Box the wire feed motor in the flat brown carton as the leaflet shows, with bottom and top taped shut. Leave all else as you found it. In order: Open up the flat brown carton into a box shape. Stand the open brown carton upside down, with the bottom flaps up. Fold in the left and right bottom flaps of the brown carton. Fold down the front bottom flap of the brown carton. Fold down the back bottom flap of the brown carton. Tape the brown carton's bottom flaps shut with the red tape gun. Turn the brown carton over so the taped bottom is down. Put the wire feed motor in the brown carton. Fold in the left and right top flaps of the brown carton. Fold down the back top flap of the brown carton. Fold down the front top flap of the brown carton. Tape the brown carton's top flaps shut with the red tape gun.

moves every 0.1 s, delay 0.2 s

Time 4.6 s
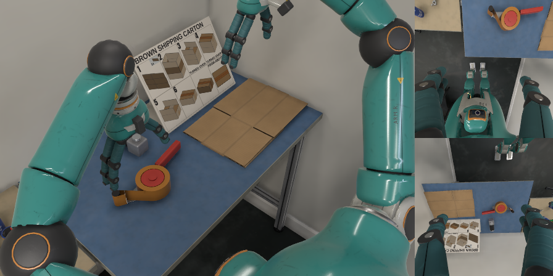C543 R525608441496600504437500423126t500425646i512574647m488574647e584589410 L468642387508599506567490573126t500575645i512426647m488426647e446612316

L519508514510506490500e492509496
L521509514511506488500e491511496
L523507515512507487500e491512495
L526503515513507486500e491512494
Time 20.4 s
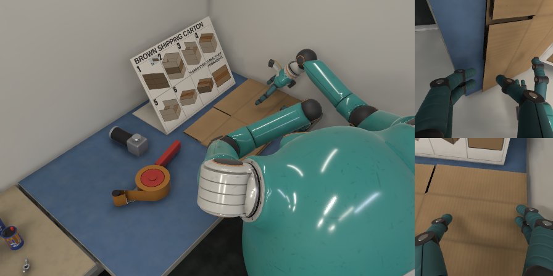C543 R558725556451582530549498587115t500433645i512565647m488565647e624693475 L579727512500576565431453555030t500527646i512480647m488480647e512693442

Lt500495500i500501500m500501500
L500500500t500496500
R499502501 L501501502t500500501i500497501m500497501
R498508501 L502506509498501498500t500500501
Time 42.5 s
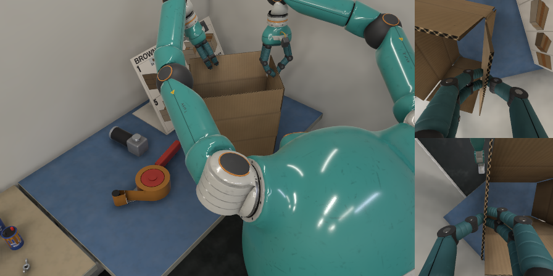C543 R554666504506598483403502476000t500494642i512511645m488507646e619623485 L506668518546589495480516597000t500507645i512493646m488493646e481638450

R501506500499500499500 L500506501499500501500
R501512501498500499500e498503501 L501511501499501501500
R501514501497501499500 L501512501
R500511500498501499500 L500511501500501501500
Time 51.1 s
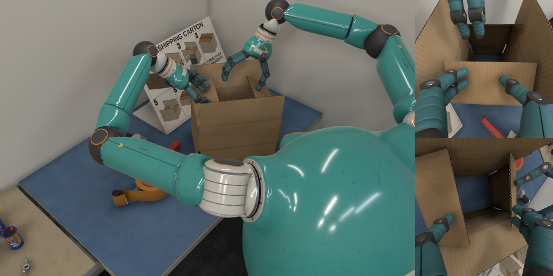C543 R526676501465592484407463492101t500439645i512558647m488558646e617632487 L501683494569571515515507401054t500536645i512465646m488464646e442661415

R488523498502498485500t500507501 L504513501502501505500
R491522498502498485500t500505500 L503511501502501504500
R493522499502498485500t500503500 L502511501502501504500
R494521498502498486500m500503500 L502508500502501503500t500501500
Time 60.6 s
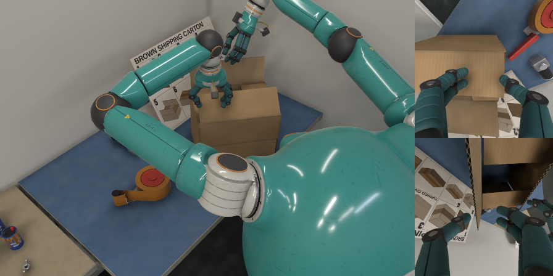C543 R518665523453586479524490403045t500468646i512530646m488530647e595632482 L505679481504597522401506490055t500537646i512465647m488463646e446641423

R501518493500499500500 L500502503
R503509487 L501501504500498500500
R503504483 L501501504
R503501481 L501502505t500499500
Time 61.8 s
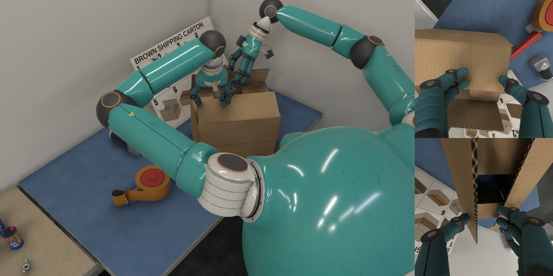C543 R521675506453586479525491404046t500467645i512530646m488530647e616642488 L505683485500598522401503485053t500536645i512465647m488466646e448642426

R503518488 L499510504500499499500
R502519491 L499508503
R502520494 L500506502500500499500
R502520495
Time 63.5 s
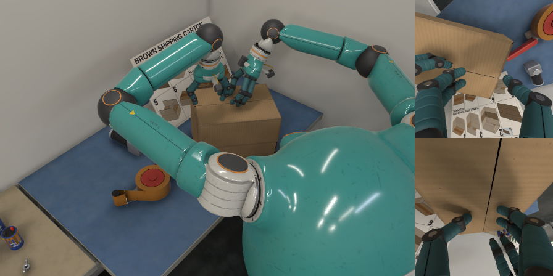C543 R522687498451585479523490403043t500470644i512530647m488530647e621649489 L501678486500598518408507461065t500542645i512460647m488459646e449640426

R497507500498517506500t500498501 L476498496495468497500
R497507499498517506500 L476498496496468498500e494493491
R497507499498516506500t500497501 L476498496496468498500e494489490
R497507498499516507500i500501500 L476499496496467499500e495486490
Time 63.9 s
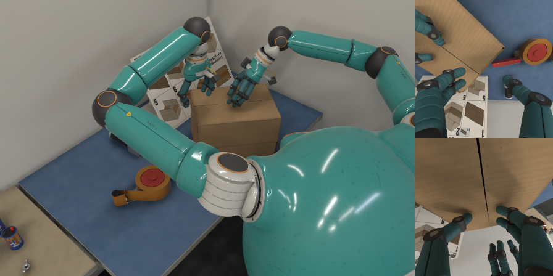C543 R520687498439579490501489401042t500470645i512529647m488530647e629650489 L491677484497599510437506422065t500542645i512460647m488459646e446638423

R497508498499516507500t500497501 L476500496496467499500e496489491
R497508497499516507500t500497501 L477503496496468500500e496495493
R497508497499516507500i500502500 L477506496496468501500
R497508497500516507500 L479511496497468501500
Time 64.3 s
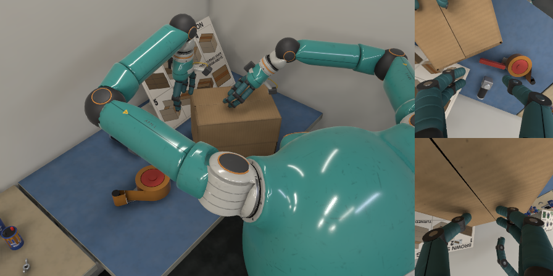C543 R519686497430571505480487403044t500468646i512529647m488530647e635651488 L481677482495600502482501402065t500542645i512460647m488459646e444634419

R497508497501516506500t500499500 L481513497497468502500
R497508497501517506500 L485518498497467503500
R497508497501517506500 L490521498497467503500
R497508498501517506500t500501500i500501501 L493523499498468504500
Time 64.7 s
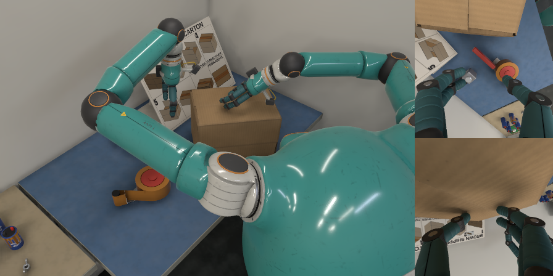C543 R518686495426562524460486410047t500467646i512530646m488530647e636656488 L473683480493600494531497405065t500542645i512460647m488459646e443636418

R496508498501516507500 L496524499498468505500
R497507499500511505500 L498525500498468505500
R499507500499505501500t500502500 L499524500498468506500e505507507
L499525500498475505500e504507506
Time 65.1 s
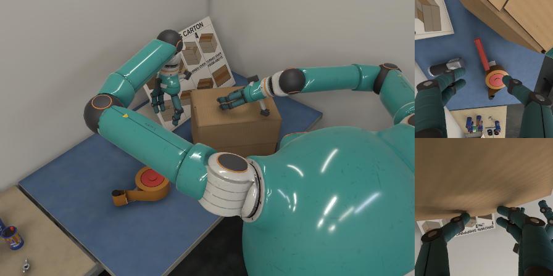C543 R517686495426554540444483419047t500466646i512531647m488530647e633664487 L471693479491599487572497430065t500542645i512460647m488459646e444640420

Rt500503500 L500524500499485503500
L499522499500493501500
L499515500
Rt500503499i500499500 L499509500500500500500
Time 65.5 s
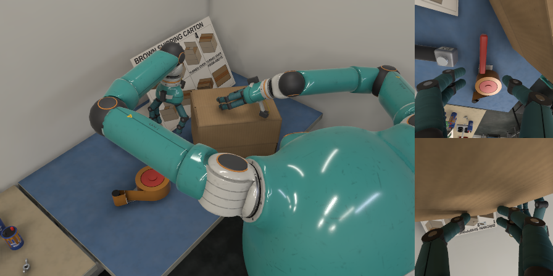C543 R517686495426554541443484419047t500467646i512532647m488530647e633664487 L471703479490598482587500451065t500542645i512460647m488459646e445644421

L500504500
hold
Rt500503500
Rt500503500i500498500 L499501500t500497500i500502500m500503500
L497513498t500489500i500511500m500511500
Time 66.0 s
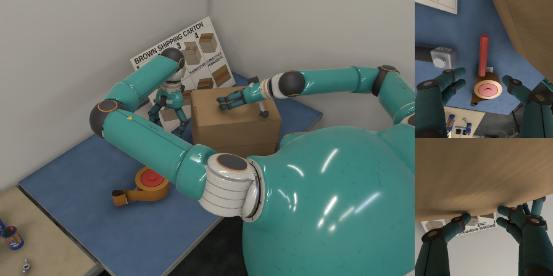C543 R517687495427554541443484420046t500468645i512532647m488530647e633664487 L471705479490598482587500451065t500542645i512460647m488459646e444645421

L494529495t500488500i500512500m500512500
L493539492500501500500t500492500i500507500m500507500
Ri500497500 L493539491t500494499i500505499m500505499
Ri500497499 L493535492t500498500i500502500m500501500
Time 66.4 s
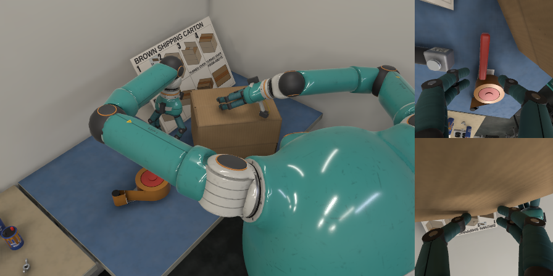C543 R517687495427554541443484420045t500468645i512532647m488530647e633664487 L469716477490598482587500451045t500532646i512469647m488469647e443650420

L494530494t500494499i500505499m500504500
Ri500496499 L496525496t500486496i500511497m500511498
L498520497t500499500i500501500m500500501e500506499
L499512498i500499501m500500501
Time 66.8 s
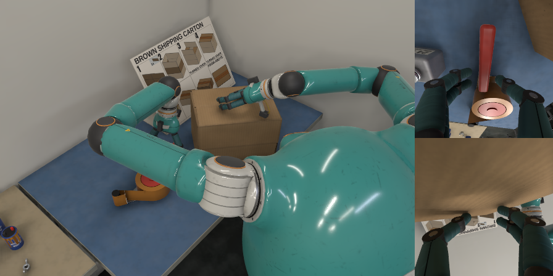C543 R517687495427554541443484420045t500468645i512532647m488530647e633664487 L467729474490598482587500451034t500525644i512474646m488473646e442656417

Lm500497501
hold
Ri500496500
Ri500495500 Lt500498500i500503500m500503500
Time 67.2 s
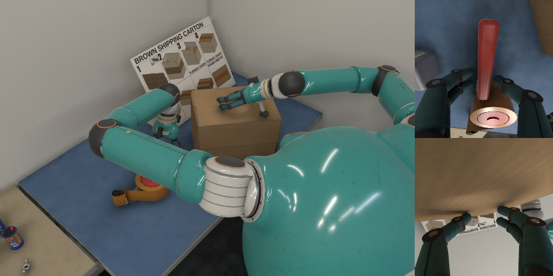C543 R517687495427554541443484420045t500468645i512531646m488530647e633664487 L467732473490598482587500451037t500528645i512473647m488473647e442656417

Lt500496500i500505500m500505500
Rt500502500 Li500505500
Lt500496500i500505500m500505500
Ri500496499 Lt500496500i500505500m500505500
Lt500496500i500505500m500505500
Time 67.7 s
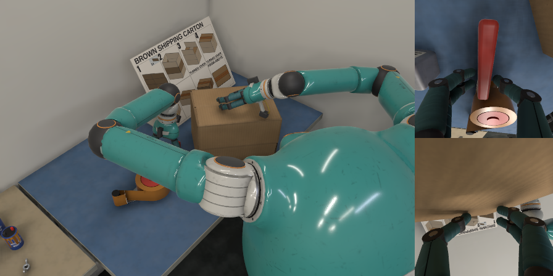C543 R517687495427554541443483420045t500468645i512531647m488530647e633664487 L467732473490598482587500451028t500524645i512478647m488478647e442656417

Lt500496500i500505500m500505500
L500501501t500496501i500505500m500505500
Lt500496501i500505500m500505500
Lt500493498i500506498m500505498
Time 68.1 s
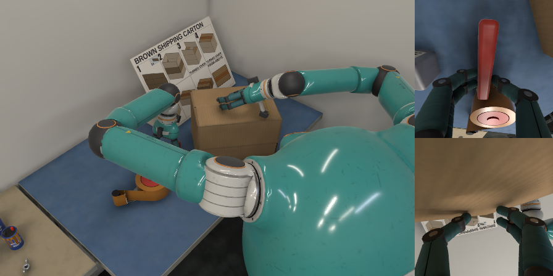C543 R517687495427554541443484420044t500469645i512530646m488530647e633664487 L466732473490598482587500451019t500520645i512483647m488483647e442656417

L500501500t500483492i500513494m500513494
Lt500474486i500520490m500520490
Li500521490m500520491
Lt500474487i500522491m500521491
hold
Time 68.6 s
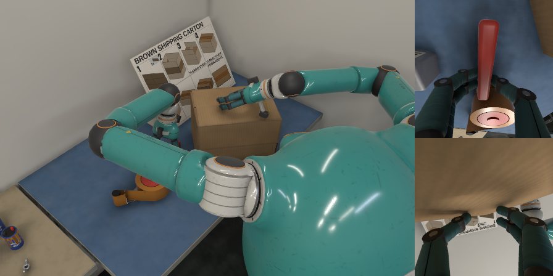C543 R517687495427554541443484420044t500469645i512530646m488530647e633664487 L467732473489598482587500451015t500517645i512485646m488484646e442657417

Ri500497500
hold
L499499500t500476488i500520491m500520492
L499484499501500499500t500479490i500518493m500517493
Ri500498500 L498464497503500498500t500481491i500516493m500516494
L498452497504500497500t500482492i500515495m500514495
L498450496503500497500t500483493i500514495
L498451496503500497500t500483493i500512496m500513495
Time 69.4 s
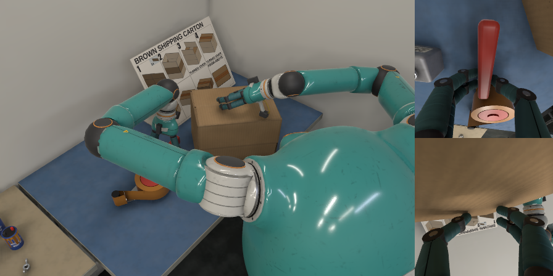C543 R517687495427554541443484420044t500469646i512530647m488530647e633664487 L466722472491599486587501451016t500518645i512485646m488485646e439650413

L498452496504500497500t500484493m500512495
L498455496504501497500m500511496e495477486
L498458497505501497500i500511496e496479486
L498461497505500496500e497483487
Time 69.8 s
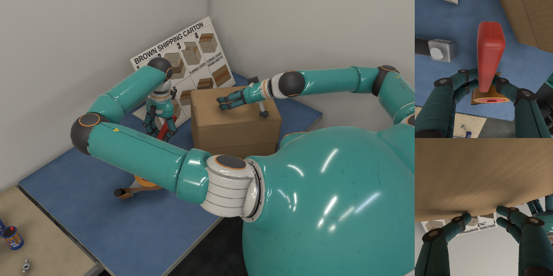C543 R517687495427554541443484420044t500469646i512530647m488530647e633664487 L465701471495600493587501451016t500519645i512485646m488485646e436641406

Ri500499500 L498462498504500496500e498485489
L499465500502500498500i500511497
L501470502
Rt500501500 L502471502
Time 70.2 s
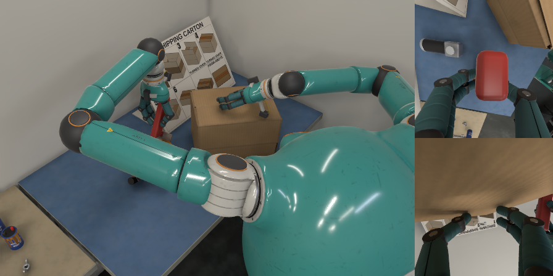C543 R517687495427554541443484420044t500469646i512530647m488530647e633664487 L464684470500600500587500450016t500519645i512485646m488485647e435634401

L501472502
L500481501
hold
hold
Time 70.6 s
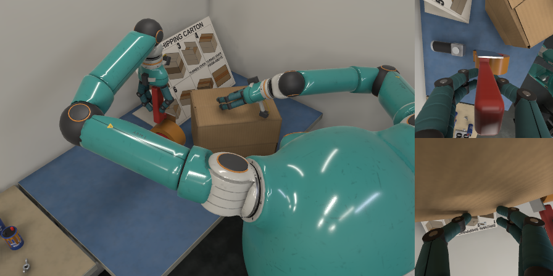C543 R517687495427554541443484420044t500469645i512530647m488530647e633664487 L465672471500600500587500450016t500518645i512484647m488485646e437630403

hold
L490503484497500501500
L480506467494500502500t500478489i500517492m500517493
Ri500499500 L475507459493499502500t500474487i500521491m500520491
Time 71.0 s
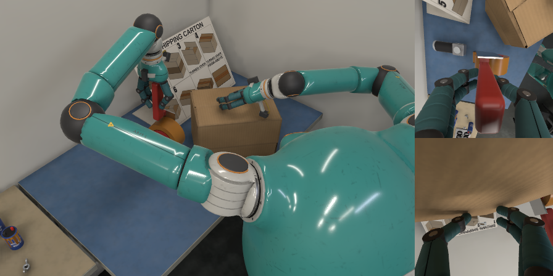C543 R517687495427554541443484420044t500469645i512530647m488530647e633664487 L465672470500600500587500450016t500518645i512484647m488485647e436630401

L475508458493499502500t500473486i500521491m500521491
L477508459492500502500
L477508460492500502500t500473486
Ri500500499 L476508460492500503500
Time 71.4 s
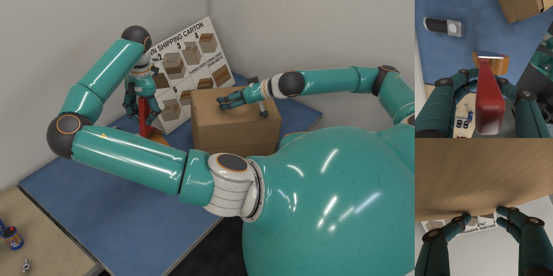C543 R517687495427554541443484420044t500469645i512530647m488530647e633664487 L454676452496599490587499451016t500518645i512485647m488485646e433629386

L477508461493500503500
L483511471495499502500
L491513486496499501500
Ri500500501 L503512507
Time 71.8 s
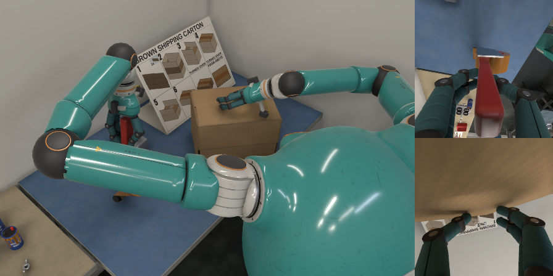C543 R517687495427554541443484420044t500469645i512530646m488530647e633664487 L444680435492598480587497451015t500518645i512485647m488485646e432627373

Rt500501500 L514509524
Rt500501500 L518509532e499510535
Rt500500499 L518512532
Rt500500499 L517516531501499499500
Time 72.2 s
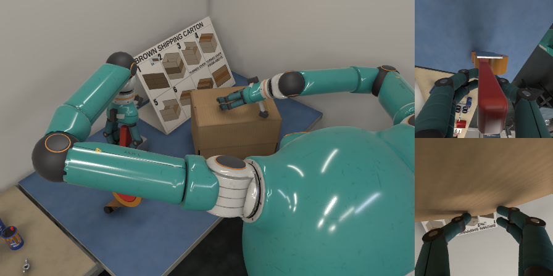C543 R517687495427554541443484420044t500469645i512530646m488530647e633664487 L447684439491597477587497452015t500518645i512485647m488486646e432630382

Rt500499500 L516518530
Rt500500501 L515520528501499500500m500518493
R499506501t500500501 L514524526
Ri500501501 L512526525
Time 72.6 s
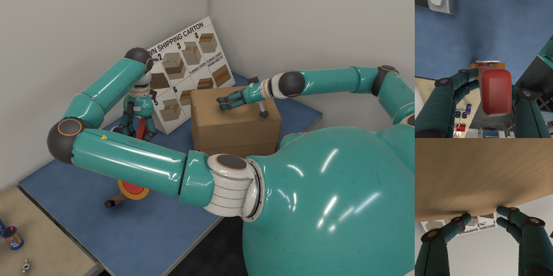C543 R517687495426554541443484419044t500469645i512530646m488530647e633664487 L455691452491597478588497453016t500518645i512485647m488486645e433636397

Rt500499501 L511528523
L510531521501500500500
L509533519
L508534517
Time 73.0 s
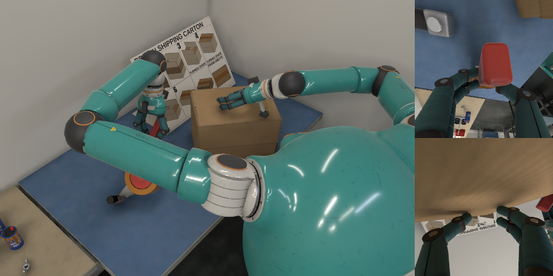C543 R517687495427554541443484420044t500469645i512530647m488530647e632664487 L461701463491597478588498453016t500518645i512485647m488486645e437643409

L507533516502499499500
Ri500501500 L505532513
Rt500499500 L504530510
L503529508501500500500e507512508
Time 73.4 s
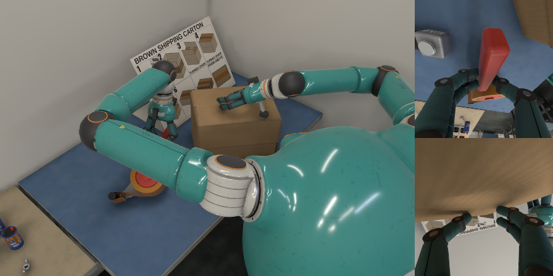C543 R517687495427554541443484420044t500469646i512530647m488530647e632664487 L466714471490597479589499454016t500518645i512485647m488486645e441650416

L503528507e506511507
Rt500499500 L502525506e505511505
Ri500502500 L502523504
L500513503
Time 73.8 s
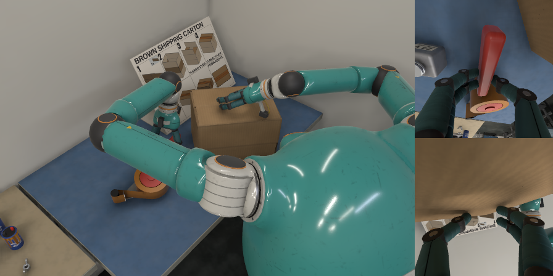C543 R517687495427554541443484420044t500468645i512530647m488530647e632664487 L468726475489597479589500454016t500518645i512485647m488485645e444656420

L500506500
Rt500499501
hold
Ri500503501 Lt500480491i500516493m500517495
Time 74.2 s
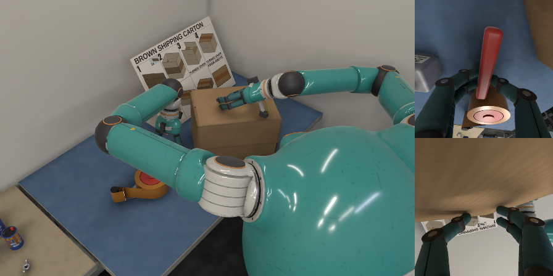C543 R517687495427554541443484420044t500468645i512530646m488530647e632664487 L468731476489597479588500453016t500518645i512485647m488484646e445657421

Lt500493498i500506498m500506499
Lt500501500i500499500m500499500
Lt500502500i500498500m500498500
Lt500503500i500497500m500497500
Lt500504500i500496500m500497500
Lt500510500i500488499m500491499
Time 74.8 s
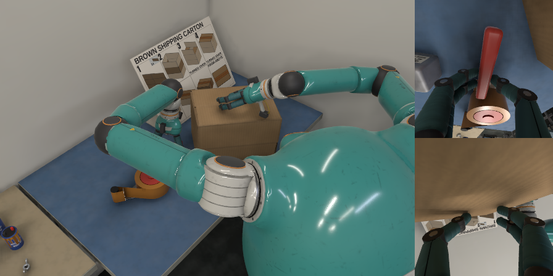C543 R517687495427554541443484420045t500468646i512531647m488530647e632664487 L468731476490597480589500453020t500520645i512483647m488481647e445657421

Lt500507500i500490499
Lm500494499
Li500497500m500498500
Rt500499500i500501501
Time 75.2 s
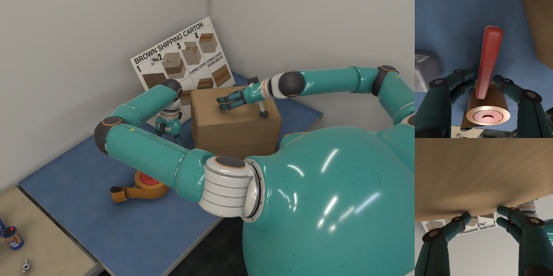C543 R517687495427554541443484420045t500468646i512531647m488530647e632664487 L468731476490597480589500454037t500528645i512474647m488474646e444657420

hold
hold
L498506498501505500500
Ri500502500 L497511495502509499500
L497509495501507499500
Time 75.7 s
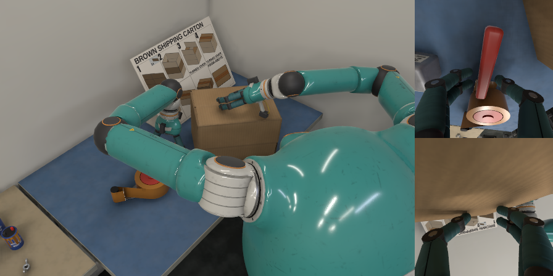C543 R517687495427554541443484420045t500468646i512530647m488530647e632664487 L468732475489598481587500451038t500528645i512472647m488473646e444657420

hold
hold
Lt500497500i500504500m500503500
Ri500501500 Lt500496500i500505500m500504500
Li500505500m500504500
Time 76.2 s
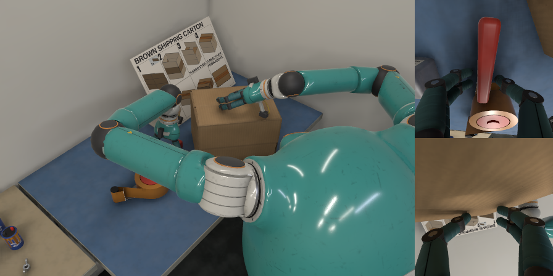C543 R517687495427554541443484420045t500468645i512531647m488530647e632664487 L467734474489598482584500446038t500528645i512472647m488473646e443658418

Lt500496500i500505500m500504500
Lt500496500i500505500m500504500
Lt500496500i500505500m500504500
Lt500496500i500505500m500504500
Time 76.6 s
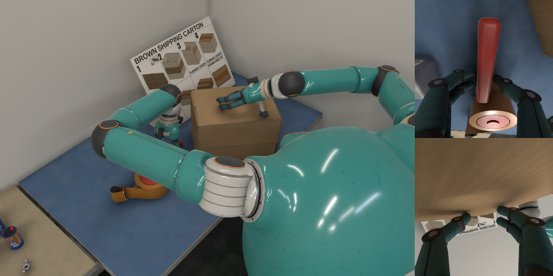C543 R517687495427554541443484420045t500468645i512531647m488530647e632664487 L467734474489598482584500446028t500523645i512478647m488477646e443658418

Lt500496500i500505500m500504500
Lt500496500i500505500m500504500
Lt500501501i500501500m500504501
Rt500500501 Lt500500501i500501499m500499500
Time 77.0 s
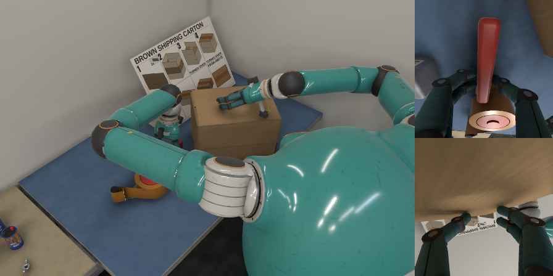C543 R517687495427554541443484420045t500468645i512531647m488530647e632664487 L467734474489598482584500446019t500519645i512483647m488482646e443658418

Lt500490496i500509496m500507497
Lt500479491i500517494m500514494
Lt500472485i500522490m500520491
Ri500500501 Lt500474487i500521491
Li500521491m500519492
hold
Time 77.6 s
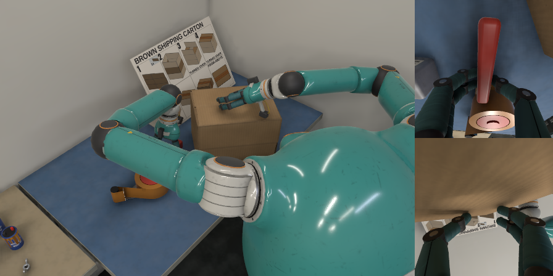C543 R517687495427554541443484420045t500468646i512531647m488530647e632664487 L467734474489598482584500446016t500517645i512484646m488484646e443658418

Rt500500499 L500499501
L499499501
Ri500500499
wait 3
Rt500500501 L499479499502500499500t500478489i500519492m500516493
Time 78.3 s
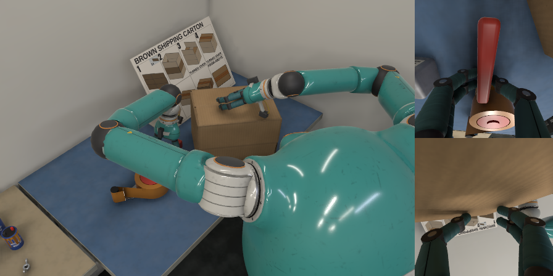C543 R517687495427554541443484420045t500468645i512531646m488530647e632664487 L467734474489598483584500446016t500517645i512484646m488484646e443658418

Ri500499501 L498459497503500498500t500480491i500517494m500515495
Rt500500501 L498450496504500497500t500481492i500515495m500513496
L498451496503500497500t500482493i500514496m500512496
L498451497503500497500t500483493i500513496
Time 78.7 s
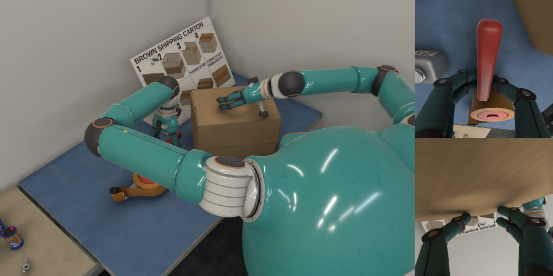C543 R517687495427554541443484420045t500468646i512531647m488530647e632664487 L466720473491599487584500446016t500518645i512485646m488484646e440651414

Rt500501500 L498453496504500497500t500483493m500511496e494475487
L497456496505500497500t500484493i500512496m500510496
Ri500499500 L497458497505500496500
L498461498504501496500
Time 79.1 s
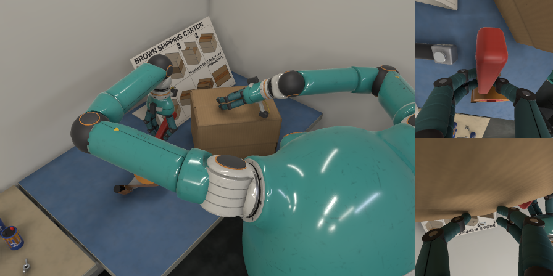C543 R517687495427554541443483420045t500468646i512531647m488530647e632664487 L466699472495600495584501446016t500518646i512484646m488484646e437641407

Rt500501500 L499462499503501497500
L500466500502500498500i500511496
L501469502
L501472502i500511497
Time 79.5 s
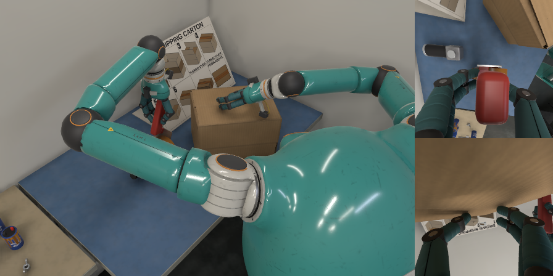C543 R517687495427554541443484420045t500468646i512531647m488530647e633664487 L465683471500600501584500446016t500518645i512485646m488484646e436635403

L501474502
Rt500501500 L500483501
hold
hold
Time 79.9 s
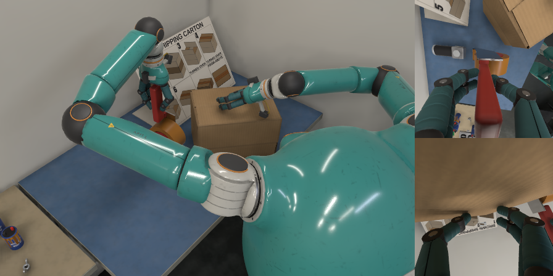C543 R517687495427554541443484420045t500468646i512531647m488530647e632664487 L466673472500600500584500446016t500518645i512484647m488484646e437632405

Rt500502500i500499499
hold
hold
hold
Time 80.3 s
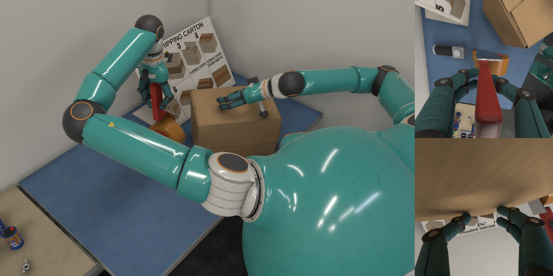C543 R517687495427554541443484420045t500468645i512531646m488530647e632664487 L466673472500600500584500446016t500518645i512484647m488484646e437632405

Ri500498500 L500500501
hold
hold
L500499500
